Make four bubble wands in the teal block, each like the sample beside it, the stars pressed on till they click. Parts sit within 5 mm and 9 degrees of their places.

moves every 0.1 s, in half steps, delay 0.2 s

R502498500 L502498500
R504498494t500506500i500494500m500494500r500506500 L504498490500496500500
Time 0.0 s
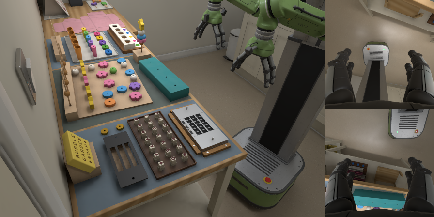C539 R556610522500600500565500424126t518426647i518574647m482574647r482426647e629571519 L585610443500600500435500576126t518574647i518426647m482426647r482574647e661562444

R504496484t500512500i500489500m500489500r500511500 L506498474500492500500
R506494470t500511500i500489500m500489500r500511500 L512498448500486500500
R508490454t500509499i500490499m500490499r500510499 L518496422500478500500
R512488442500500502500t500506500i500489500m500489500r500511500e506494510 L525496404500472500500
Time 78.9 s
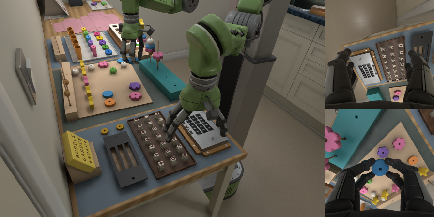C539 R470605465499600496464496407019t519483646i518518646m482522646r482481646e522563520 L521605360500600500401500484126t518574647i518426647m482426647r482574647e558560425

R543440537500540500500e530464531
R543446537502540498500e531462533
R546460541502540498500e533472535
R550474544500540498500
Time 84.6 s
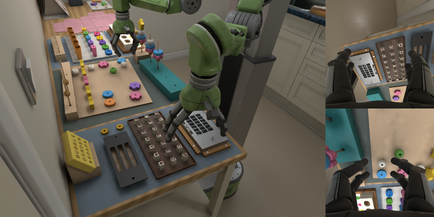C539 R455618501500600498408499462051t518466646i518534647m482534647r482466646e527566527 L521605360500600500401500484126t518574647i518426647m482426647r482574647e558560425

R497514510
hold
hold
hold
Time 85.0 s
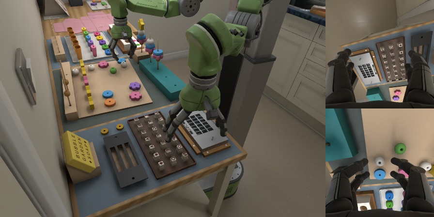C539 R451624504499600498407498463051t518466646i518534647m482534647r482466646e526569527 L521605360500600500401500484126t518574647i518426647m482426647r482574647e558560425

hold
hold
R500516502t500505500i500494500m500494500r500505500
R501532504500500502500t500511500i500489500m500489500r500511500
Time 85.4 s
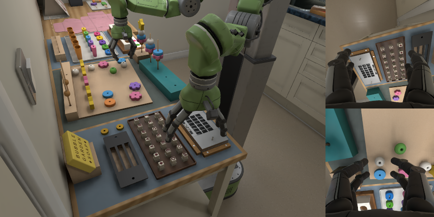C539 R452624504498600498407498463051t518466646i518534647m482534647r482466646e526569527 L521605360500600500401500484126t518574647i518426647m482426647r482574647e558560425

R501540504t500503499i500495499m500496499r500504499
R502538502t500508498i500487497m500488497r500512498
R502532500t500504500i500496500m500496500r500503500
R502524502t500503501m500497501r500503501
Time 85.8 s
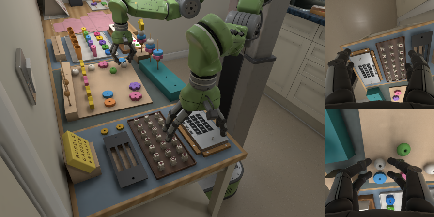C539 R451630504498600498407497463036t518473646i518526646m482527646r482473646e527571527 L521605360500600500401500484126t518574647i518426647m482426647r482574647e558560425

R500512502t500501500i500497500m500498500r500503500
Rt500508497i500487496m500487496r500513496
Rt500500501i500501500m500500501r500500501
Rm500504502
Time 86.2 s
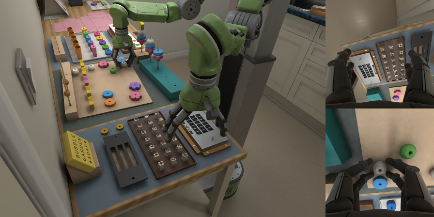C539 R451635504498600498407497463025t518478646i518520646m482521646r482479646e527572527 L521605360500600500401500484126t518574647i518426647m482426647r482574647e558560425

Rt500496502
Rt500502500i500499501m500498500r500502500
R502500500t500506500i500496501m500495500r500505500
R504502501m500495500r500505500
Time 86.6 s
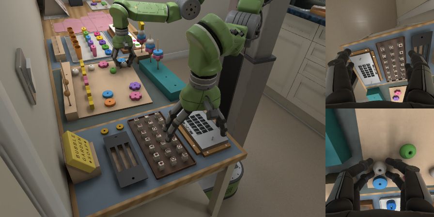C539 R451635504498600498407497463027t518478647i518521646m482521647r482479647e527572527 L521605360500600500401500484126t518574647i518426647m482426647r482574647e558560425

Rt500505500i500495500m500495500r500505500
Rt500506500i500494500m500495500r500505500
Rt500505500i500494500m500495500r500505500
Ri500499500m500498500r500501500
